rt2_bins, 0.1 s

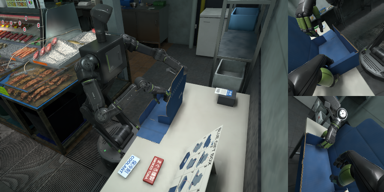R 462 -24 123, 21 2 -98, 59 80 14, 30, tips 15 24 125, 21 69 125, 5 69 125, -12 69 122, -27 72 109. L 464 157 29, -16 4 -99, -4 100 5, 5, tips 16 -41 122, 21 -60 125, 5 -61 123, -13 -62 121, -27 -61 109. Base. Camera 849 -871 870, -42 68 -60, 88 48 -7

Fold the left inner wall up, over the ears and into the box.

0 121 142 129 132 131 115 175 128 128 128 128 128 128 128 128 128 128 128 128 128 128 128 128 128 128 128 128 128 255 128 128 128 128 128 128 128 128 128 128 128 128 128 128 128 128 128 128
